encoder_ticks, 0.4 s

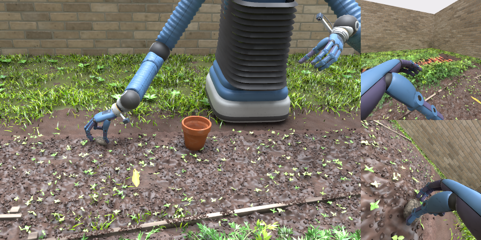R joints 21 31 13 84 -18 -74 85, 555 -806 101, 1 -23 -97, 2 -97 23, 56, tips 15 6 144, 23 77 142, 6 77 142, -9 32 70. L joints 62 34 -41 118 -143 47 -115, 770 -5 527, 12 -75 -65, -96 7 -25, 116, tips 15 27 139, 23 -111 142, 6 -111 142, -11 -112 137. Torso joints 18. Camera 1914 -560 896, -89 8 -46, 8 100 2
2289,2401,2201,3007,1842,1205,3011,56,15,6,144,23,77,142,6,77,142,-9,32,70,2756,2437,1580,3395,420,2586,735,116,15,27,139,23,-111,142,6,-111,142,-11,-112,137,18

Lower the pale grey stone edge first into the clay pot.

2291,2398,2187,2996,1791,1212,3038,57,15,6,143,23,77,142,6,78,142,-9,32,70,2756,2437,1580,3394,419,2587,735,116,15,27,139,23,-111,142,6,-111,142,-11,-111,137,18
